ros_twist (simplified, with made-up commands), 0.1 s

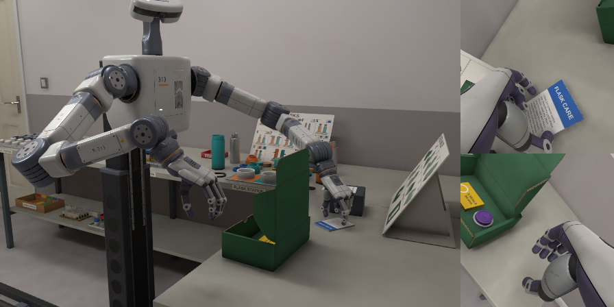R 529 -353 963, 5 2 -100, 90 43 5, 40, tips 15 19 124, 21 75 125, 4 74 125, -13 75 122, -27 76 110. L 682 142 821, 1 0 -100, -88 47 0, 43, tips 15 -8 118, 15 -87 120, 6 -44 74, -10 -40 66, -22 -39 60. Base. Camera 1060 -1052 1280, -53 82 -20, 84 55 0

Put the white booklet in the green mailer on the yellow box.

right_twist: {linear: {x: 0.000, y: 0.000, z: 0.000}, angular: {x: 0.00, y: 0.00, z: 0.00}}
right_gripper: {position: 0.040}
right_thumb: {thumb_x: 0.000, thumb_y: 0.000, thumb_z: 0.000}
right_index: {index_x: 0.000, index_y: 0.000, index_z: 0.000}
right_middle: {middle_x: 0.000, middle_y: 0.000, middle_z: 0.000}
right_ring: {ring_x: 0.000, ring_y: 0.000, ring_z: 0.000}
right_little: {little_x: 0.000, little_y: 0.000, little_z: 0.000}
left_twist: {linear: {x: -0.001, y: 0.000, z: -0.027}, angular: {x: 0.00, y: 0.00, z: 0.00}}
left_gripper: {position: 0.042}
left_thumb: {thumb_x: 0.000, thumb_y: 0.015, thumb_z: 0.007}
left_index: {index_x: 0.000, index_y: 0.000, index_z: 0.000}
left_middle: {middle_x: 0.000, middle_y: 0.000, middle_z: 0.000}
left_ring: {ring_x: 0.000, ring_y: 0.000, ring_z: 0.000}
left_little: {little_x: 0.000, little_y: 0.000, little_z: 0.000}
cmd_vel: {linear: {x: 0.000, y: 0.000}, angular: {z: 0.00}}
